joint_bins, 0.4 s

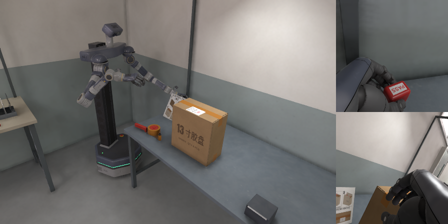R joints 83 56 -55 118 82 -56 1, 488 -257 451, 53 41 -74, 74 20 64, 21, tips 16 29 124, 21 65 126, 4 64 125, -12 65 121, -28 67 109. L joints 49 44 -84 62 -15 -39 137, 678 321 92, 69 -27 -67, -41 -91 -5, 24, tips 21 -27 124, 21 -68 126, 4 -65 125, -12 -62 121, -27 -62 109. Torso joints 578. Base. Camera 1244 -1545 996, -34 82 -46, 92 40 2

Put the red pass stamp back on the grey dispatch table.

128 128 128 128 128 128 128 56 128 128 128 128 128 128 128 128 128 128 128 128 128 128 128 125 126 130 122 123 132 132 24 128 128 128 128 128 128 128 128 128 128 128 128 128 128 128 128 128 128 128
